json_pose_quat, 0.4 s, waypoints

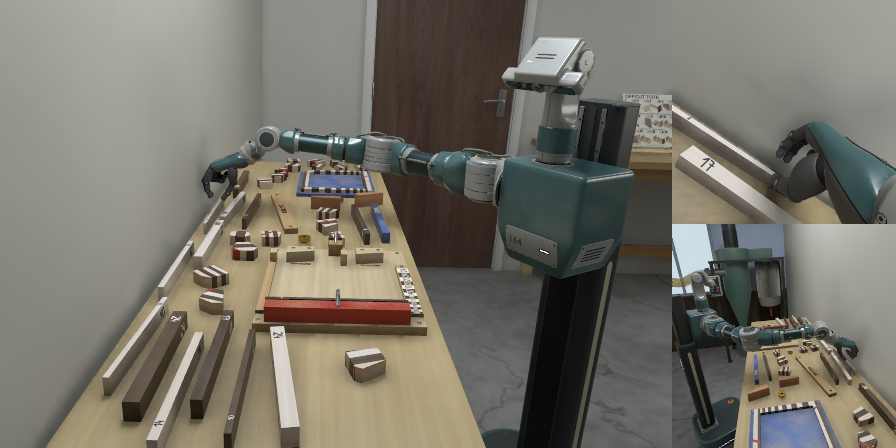R 514 -766 879, 21 -13 -97, 85 -47 25, 22, tips 15 28 124, 23 65 125, 7 65 125, -10 41 66, -21 39 60. Base. Camera 1009 742 1316, -49 -82 -32, -86 50 3
{"arm": {"position": [0.514, -0.766, 0.879], "rotation": [0.109, 0.855, 0.504, 0.058], "gripper": 0.022, "thumb": [0.015, 0.028, 0.124], "index": [0.023, 0.065, 0.125], "middle": [0.007, 0.065, 0.125], "ring": [-0.010, 0.041, 0.066], "little": [-0.021, 0.039, 0.060]}, "base": [0.000, 0.000, 0.000]}

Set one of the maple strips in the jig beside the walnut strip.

{"arm": {"position": [0.512, -0.766, 0.872], "rotation": [0.111, 0.857, 0.500, 0.061], "gripper": 0.019, "thumb": [0.015, 0.030, 0.124], "index": [0.023, 0.063, 0.125], "middle": [0.007, 0.062, 0.125], "ring": [-0.010, 0.040, 0.065]}}
